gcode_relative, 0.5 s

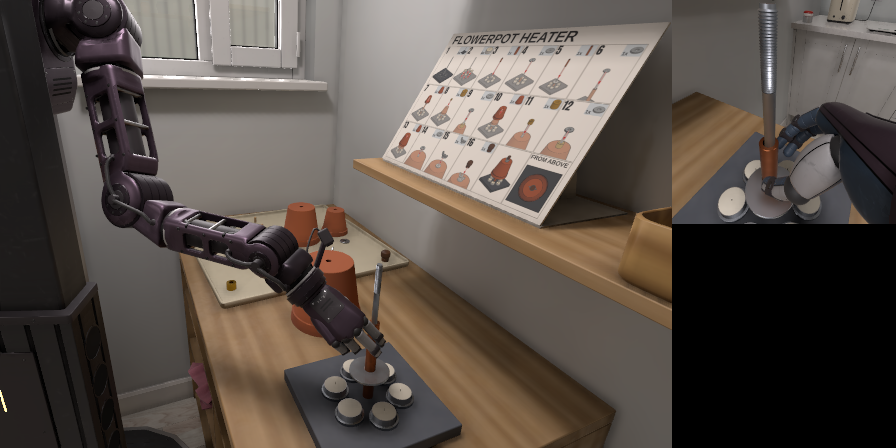R -240 -597 921, 27 -53 -80, -89 -45 0, 30, tips 12 18 104, 20 60 105, 5 61 105, -9 34 52, -19 34 47. Base. Camera -762 -467 1319, 92 -13 -37, -12 -99 5

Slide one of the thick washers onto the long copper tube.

G91 G1 X-10.6 Y32.8 Z17.5 A0.0 B0.0 C0.0 S30.2
M100 (ring) 0.1 0.2 1.9
M100 (little) 0.7 -0.5 1.3
